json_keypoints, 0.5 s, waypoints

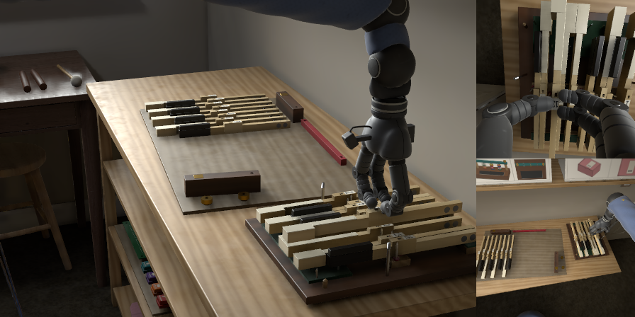R 833 -761 104, 0 -1 -100, 1 100 -1, 6, tips 0 -15 159, 15 13 160, -15 13 161. Base. Camera 173 -1884 714, 30 88 -37, 94 -33 -1
{"arm": {"points": [833.1, -760.5, 224.0, 832.7, -774.1, 104.0, 832.9, -748.4, 103.9], "thumb": [0.0, -14.8, 159.3], "index": [15.2, 13.4, 160.2], "middle": [-15.2, 13.4, 160.6]}, "base": [0.0, 0.0, 0.000]}

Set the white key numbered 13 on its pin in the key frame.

{"arm": {"points": [842.0, -758.5, 220.1, 843.9, -772.0, 100.4, 844.2, -752.0, 99.8], "thumb": [0.0, -7.1, 154.8], "index": [15.2, 7.3, 157.2], "middle": [-15.2, 7.3, 157.5]}}
